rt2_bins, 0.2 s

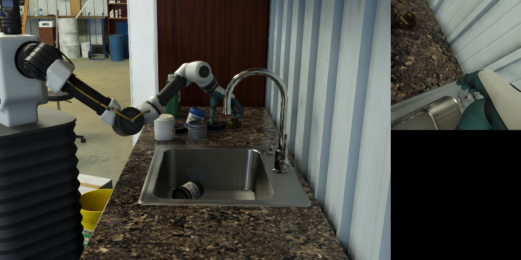R 595 -443 1046, 4 -11 -99, 99 -16 6, 96, tips 15 -12 123, 21 106 124, 4 106 126, -13 106 122, -28 104 102. Camera -609 -1543 1485, 66 69 -29, 72 -69 0

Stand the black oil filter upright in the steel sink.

0 117 126 120 116 127 155 0 128 128 128 128 128 128 128 128 128 128 128 128 128 128 128
